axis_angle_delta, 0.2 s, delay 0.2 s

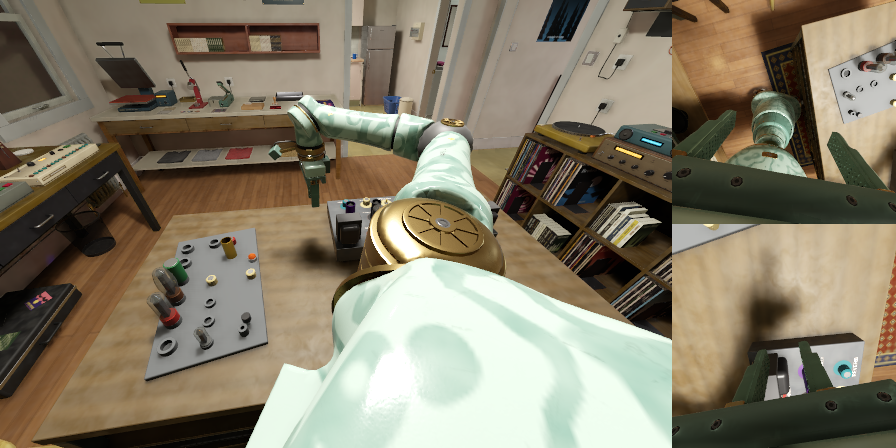R 308 -596 182, 1 -1 -100, 55 -83 2, 36. L 409 13 376, 0 0 -100, 0 -100 0, 110. Base. Head -72 39. Camera 74 -73 548, 24 -74 -63, -95 -31 0

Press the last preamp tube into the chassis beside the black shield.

right position: 2.9 9.9 -0.6; rotation: 0.63 0.22 -0.75 1.2
left position: 0.0 0.0 0.0
base: 0.0 0.0 0.0
